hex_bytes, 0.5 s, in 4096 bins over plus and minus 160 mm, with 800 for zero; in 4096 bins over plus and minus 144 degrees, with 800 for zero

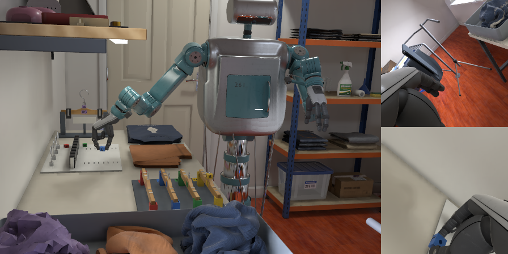R -329 432 1581, 0 100 0, -100 0 -7, 8, tips 15 30 124, 16 61 125, 7 44 64. L 448 283 1444, 0 100 0, -15 0 99, 96, tips 15 12 123, 21 -106 124, 4 -106 125. Base. Camera 548, 1 21 98, 100 -4 0

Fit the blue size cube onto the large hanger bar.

CA245479C7FB8017DFFFF800800800800800800800800800800800800800800800000800800800800800800800800800800800800
